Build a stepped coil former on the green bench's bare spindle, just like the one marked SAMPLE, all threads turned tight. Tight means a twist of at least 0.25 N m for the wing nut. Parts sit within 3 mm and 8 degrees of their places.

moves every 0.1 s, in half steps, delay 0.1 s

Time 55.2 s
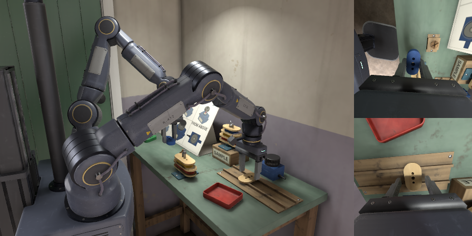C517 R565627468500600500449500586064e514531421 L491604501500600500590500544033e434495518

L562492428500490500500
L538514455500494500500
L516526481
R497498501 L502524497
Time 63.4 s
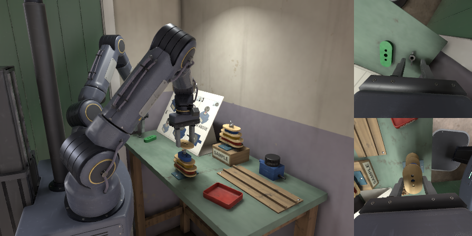C517 R505604486500600500413500450049e497508417 L445627593500600500417500556040e429509543

R499516497500500500500
hold
hold
hold
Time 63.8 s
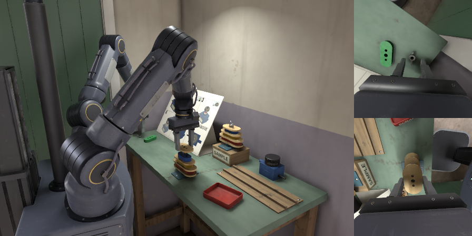C517 R505607486500600500414500450049e498510418 L445626593500600500417500556040e429509543

R501502498
R501506498
R499512497
R499516497
hold
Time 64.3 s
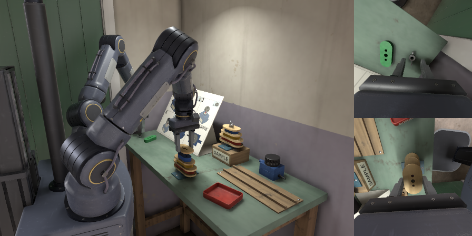C517 R505609486500600500414500450049e498510418 L445626593500600500417500556040e429509543

hold
hold
R498510499
R497522498
R498522496
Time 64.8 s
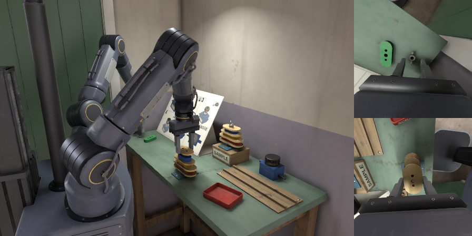C517 R505610486500600500414500450049e499511419 L445626593500600500417500556040e429509543

R499512497500500500515
hold
hold
hold
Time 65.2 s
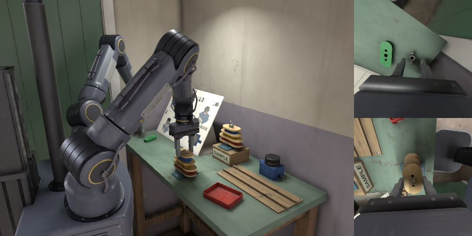C517 R505613486500600500414500450049e499512420 L445626593500600500417500556040e429509543

hold
hold
hold
hold
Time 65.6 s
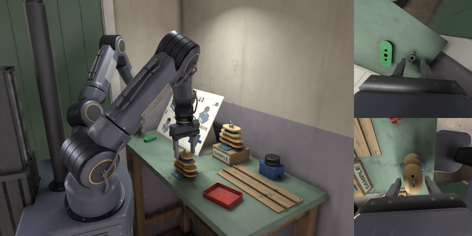C517 R505614486500600500414500450064e499512421 L445627593500600500417500556040e429509543

hold
R500472493 L500498496500506500500
R502446485500502500500 L501502494500512500500
R511430458501508498500 L501520494501510498500
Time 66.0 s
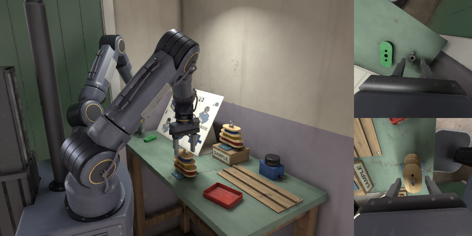C517 R505610485500600500414500450064e499511420 L445627593500600499419500558040e429509543

R521434426500514500500 L500538496
R530450404500518500500 L499536497
R533470391500518500500 L498522499502500501500
R534488385500520500500
